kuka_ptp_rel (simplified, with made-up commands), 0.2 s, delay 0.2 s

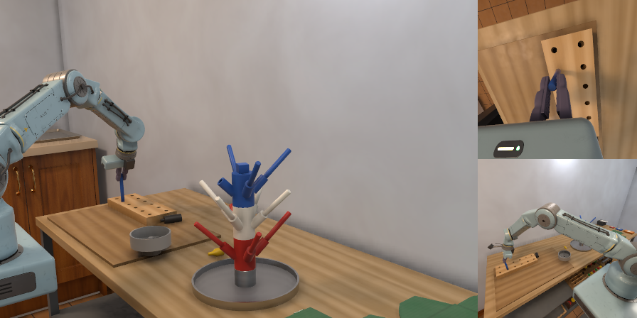R joints -41 62 -10 62 26 55 86, 597 476 126, 0 42 -91, 100 1 0, 10. Torso joints 583. Base. Camera -105 -1153 521, 58 79 -20, 80 -60 -3

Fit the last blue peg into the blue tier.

PTP_REL {A1 1.27, A2 -5.01, A3 -0.50, A4 4.54, A5 -1.67, A6 -0.09, A7 -3.19}
GRIP(0.4)
